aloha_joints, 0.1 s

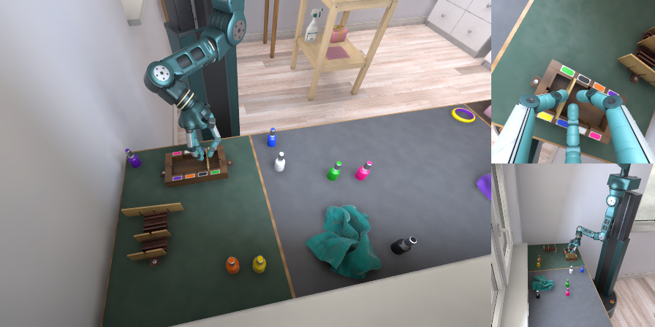R joints 78 -2 92 44 -107 38, 256 -255 73, 37 -18 -91, -48 -88 -2, 16, tips 0 -18 152, 13 8 152, -13 8 151. Torso joints 809. Base. Camera 689 -418 622, -47 36 -80, 61 79 -1
[1.370, -0.042, 1.597, 0.769, -1.864, 0.659, 0.11, 0.000, -0.018, 0.152, 0.013, 0.008, 0.152, -0.013, 0.008, 0.151, 0.809, 0.000, 0.000, 0.000]

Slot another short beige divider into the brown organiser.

[1.350, -0.029, 1.606, 0.796, -1.791, 0.765, 0.12, 0.000, -0.018, 0.152, 0.015, 0.009, 0.152, -0.015, 0.009, 0.151, 0.809, 0.000, 0.000, 0.000]
